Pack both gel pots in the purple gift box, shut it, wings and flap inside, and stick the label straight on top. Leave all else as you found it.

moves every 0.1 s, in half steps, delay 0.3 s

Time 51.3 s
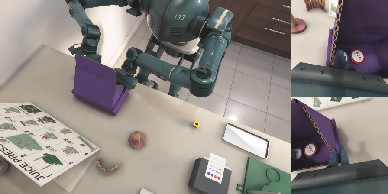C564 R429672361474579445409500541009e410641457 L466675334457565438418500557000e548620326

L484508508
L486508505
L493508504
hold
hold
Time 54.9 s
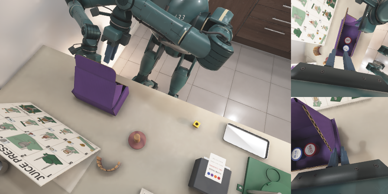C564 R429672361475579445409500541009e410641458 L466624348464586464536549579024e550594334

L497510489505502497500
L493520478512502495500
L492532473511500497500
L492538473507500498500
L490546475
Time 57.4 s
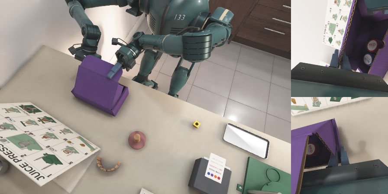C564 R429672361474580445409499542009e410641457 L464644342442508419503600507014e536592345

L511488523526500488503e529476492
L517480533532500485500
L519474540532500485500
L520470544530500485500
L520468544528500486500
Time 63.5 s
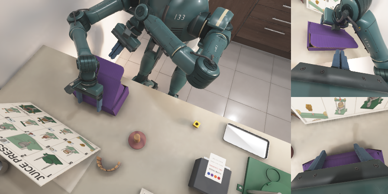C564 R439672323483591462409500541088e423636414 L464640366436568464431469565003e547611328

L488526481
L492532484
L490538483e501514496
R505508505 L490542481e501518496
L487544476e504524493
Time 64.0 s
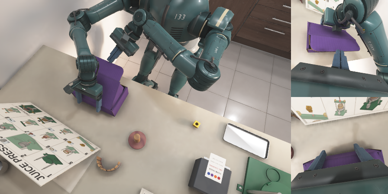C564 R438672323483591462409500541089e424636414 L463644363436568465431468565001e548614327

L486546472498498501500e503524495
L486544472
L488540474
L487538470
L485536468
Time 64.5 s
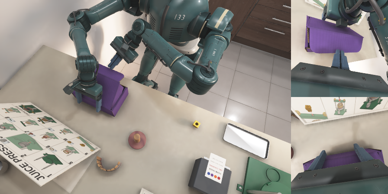C564 R438672323483591463409500541088e423636414 L461655360436568464430469565002e548620326

R503508503500500500500 L484530465
L485524468
L491514477
hold
hold
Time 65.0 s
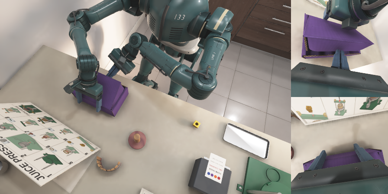C564 R439672323483591461409500542088e423636414 L457663353436568464431469565002e550625324

hold
R500518498 L500506498
R499526494 L501508502
R498534493 L501508502
R496540491 L500508502
R496538491 L502504507
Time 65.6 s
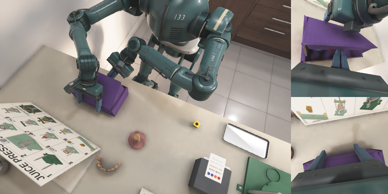C564 R438672323482590461409500542089e424636414 L457665352436568464430469565002e550626324

R496538491 L504500509
R496534491 L503498511
R496532493 L506498516
L507494520
L511492523
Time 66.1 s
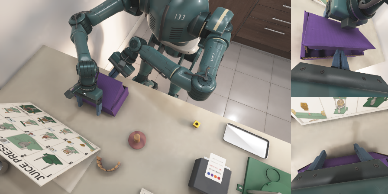C564 R438678321484591463409501542088e425639412 L458666353436568464430469565003e550627324

L512492528e493488504
L511496523e493488504
R497512497 L505498512
hold
hold
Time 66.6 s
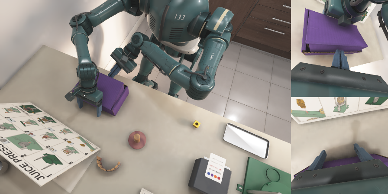C564 R438680320484592463409501541088e425639412 L460664359436567463430469565003e548625325

hold
hold
hold
L497502497
hold
hold
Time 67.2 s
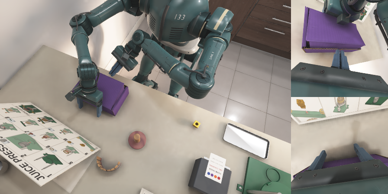C564 R438680320484591463409501541088e425639412 L461664360436568464430469565003e548625325

L500502500
hold
L498496500
L490466498
L481436493500502500500
L474440479
L473466465500502500500
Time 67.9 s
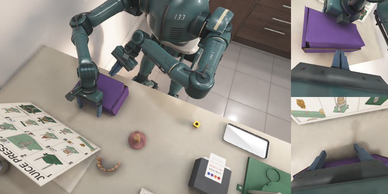C564 R438680320484591463409501541088e425639412 L460661359436568463430469564003e547623326

L478498464
L485530476
L495550488e503520497
L499554498
L500536500
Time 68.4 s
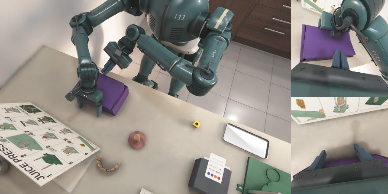C564 R438680320483591463409500542088e425639412 L455654353436568464431469566003e548622325

L500516500
hold
hold
L500510500
L500520500
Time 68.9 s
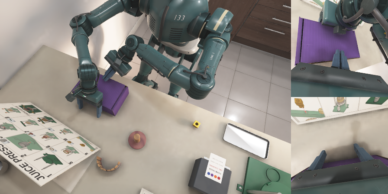C564 R437681320483591462409500541088e425640412 L454663352435567464431469566002e548625325

L500524500
L500522500
L500516500
hold
L502514500
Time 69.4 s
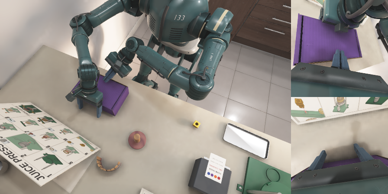C564 R437681320483591462409500542088e425640413 L454666352435567464431469566002e548627325

hold
R500496500 L501508502
R499464498 L510482511
R499428498 L522452518499502496506
R498412501 L543448500494508492500
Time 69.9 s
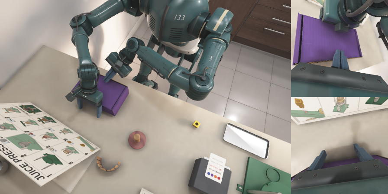C564 R437681320483591462409500542088e425640413 L454666353435566464432469566002e548627325

R494418509500498500497 L564470472486514488504e563464478
R480430530498492500500 L581492445481518485500
R465440559496488501493 L595502430478520480503
R453452583496484501500 L598506427477522478500
R448458597498482501496 L598504425476522480504e628488492
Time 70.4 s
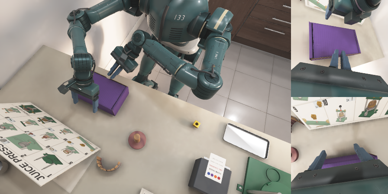C564 R435660323484591461408501539085e423631414 L469657348437569464436481574009e561619321

R445462602498482501500 L601504423476522480500
R445462602496480501496 L600504425476522480503
R445462602496480501500 L598506425477522478500
R445462602498482501497 L598504425477522478504
R445462602498482500500 L598504425476522480500e617514545
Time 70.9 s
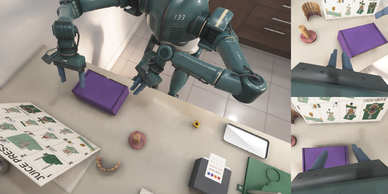C564 R420648348490589455403501523073e411629441 L497658328443572461453510587019e597619320

R445462600496480499496 L598504425474522479503e605514552
R448466595496482501500 L598504425474522479500
R456470582498484501500 L601504423476522480503
R474482549 L601504421477522478500
L599504423475522477504
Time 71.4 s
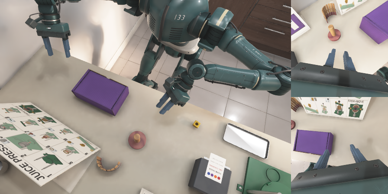C564 R407639373497587451400501507066e409629468 L522659310448573456474535590026e627623333

L599504423474522479500
R499500498500500500500 L599502423474522479503
L598502425477522478500
R500500500 L601504423475522477504
L599504423474522479500
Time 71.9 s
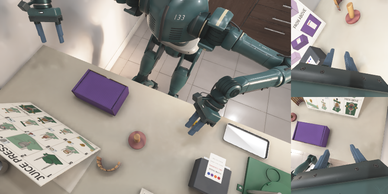C564 R402635382500587450400500502066e410628472 L550660289453572450502557582036e644630349

L591502429476520480500e513510524
Re501494504 L555502458487512487500e503510511
L517500488495504495500
hold
hold
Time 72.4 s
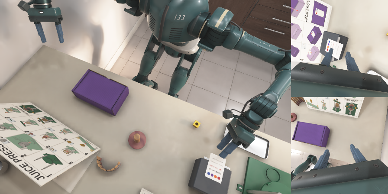C564 R402635382500587450400500502066e410628473 L576661269456570444529570565040e649633357

hold
L500500500
L493500502
L480500506501500502500
L473506502
L478516491
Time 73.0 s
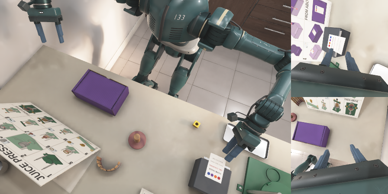C564 R402635382500587450400500502066e410628473 L576661269456570444530571564040e649633356

L483522484500500500496
L489518485
L492510490500500500492
L497504495
L499498498498500500492
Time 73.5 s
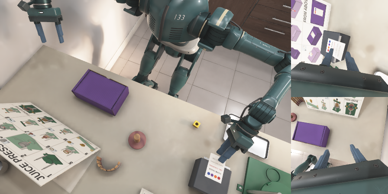C564 R402635382500587450400500502066e410628473 L571665267455570444529570565036e646631352

L499494498
L497492497500500502490
L497492495
L496494491500500500488
hold
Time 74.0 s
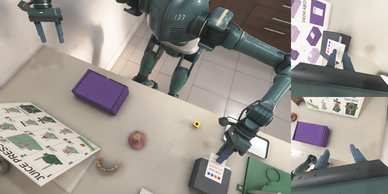C564 R402635382500587450400500502066e410628473 L570665267456570444529570565017e646631352

hold
hold
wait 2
L497490495
L496472493
L496450491
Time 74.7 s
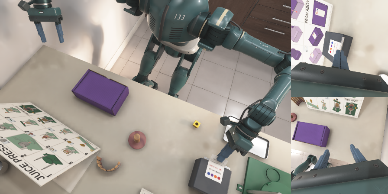C564 R402635382500587450400500502066e410628473 L570663266455569444529571564000e645631351

L497442497
R500500500 L490442506
L478448515
L456464529
L436480542
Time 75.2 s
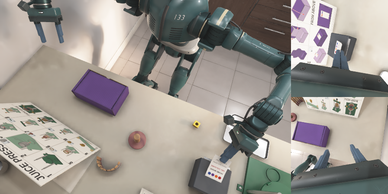C564 R402635382500587450400500502066e410628473 L569652265455570444529571565000e644629349

L423494554
L414500559
L411502561
L412502559500502500500e461478464
L412502559e454474460
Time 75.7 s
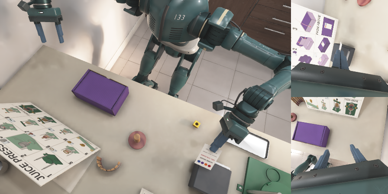C564 R402635382500587450400500502066e410628473 L553645276455570444529571564000e638627343

L411500561e444470458
L411502561
L411500561
L411502561502502500500
L411502561e408468465
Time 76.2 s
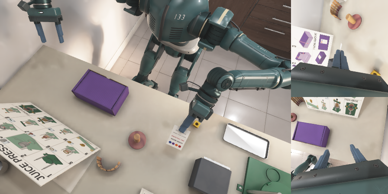C564 R402636382500587450400500502066e410628473 L526645293455569444530571564000e624619331

L412500559e404466471
L414500559e398470478
L411502561e393474484
L412502559500502500500
L414500559
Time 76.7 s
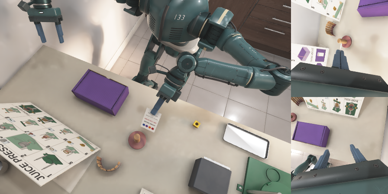C564 R402635382499587450400500502066e410627473 L503645308455570445530571564000e598611322

L413500561
L411502561
L412502559
L412500559e399486533
L414500559500502502500
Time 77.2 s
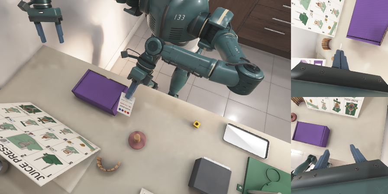C564 R402635382499587450400500502066e410628473 L479646325455570445530570564000e568606322

L413500561
L419500557
L448500535
hold
hold
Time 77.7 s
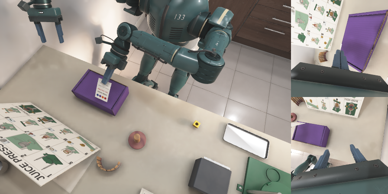C564 R402635382500587450400500502066e410627473 L454646341454570445530571564000e541605334

hold
hold
hold
L500498500
hold
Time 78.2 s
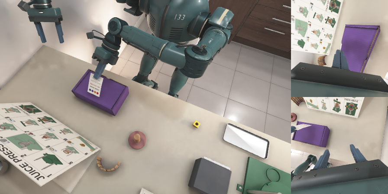C564 R402635382500587450400500502066e410627473 L450646344454569445530571564000e539605335

L500498500
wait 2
L502518500
L501538502
L502544507502502499500
L506540510503502497500
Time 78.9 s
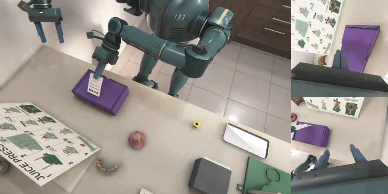C564 R402635382500587450400500502066e410627473 L450646344453569445530571564000e539605335

L507534512505500497500
L507532514509500496500
L507530514512500495500
L505530512514500493500
L504526509514500493500
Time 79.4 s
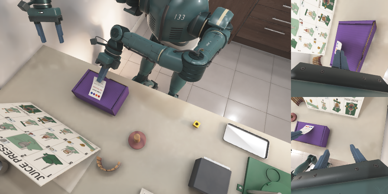C564 R402635382500587450400500502066e410627473 L451657346454572448532568566000e538610333

L502522507512500493500
L503512505507500496500
L501506502
L500506500502500499500
hold
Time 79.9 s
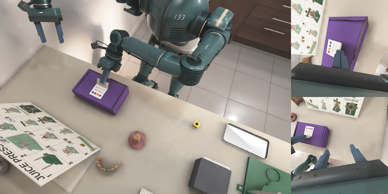C564 R402635382500587450400500502066e410627473 L452663349459580456536558573000e538614333

hold
L497502495500500500512
L496500493
L496498493
L500498498502500499500
